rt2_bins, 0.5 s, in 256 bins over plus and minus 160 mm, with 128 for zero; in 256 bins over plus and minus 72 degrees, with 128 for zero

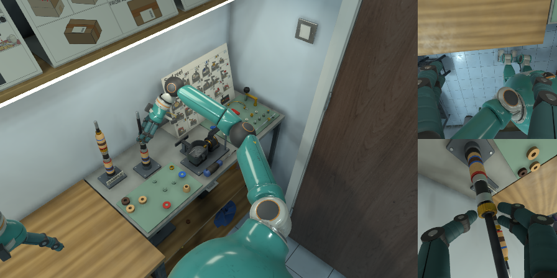R 679 -161 189, 15 61 -78, -87 45 18, 30, tips 0 -24 145, 12 23 146, -12 23 147. L 293 328 396, 0 0 -100, 0 -100 0, 126, tips 0 75 145, 12 -74 147, -12 -74 147. Base. Camera -176 228 1058, 55 -46 -70, -64 -77 1

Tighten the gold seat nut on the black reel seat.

0 128 128 128 128 128 106 218 128 131 127 128 126 127 128 125 126 128 128 128 128 128 128 0 128 128 128 128 128 128 128 128 128 128 128 128
